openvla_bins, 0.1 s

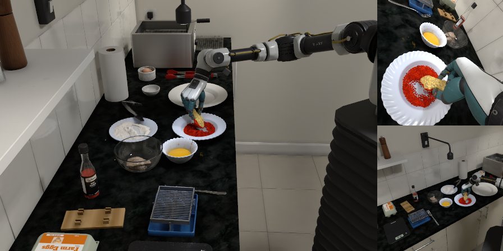R 28 -43 1567, 4 88 48, -65 39 -65, 12, tips 15 28 124, 15 67 125, 7 44 67, -10 41 60, -21 40 55. Base. Camera 818, -3 -87 -50

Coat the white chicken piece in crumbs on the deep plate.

127 128 127 137 123 137 0 128 128 128 128 128 128 128 128 128 128 129 128 128 128 128 128 128 128
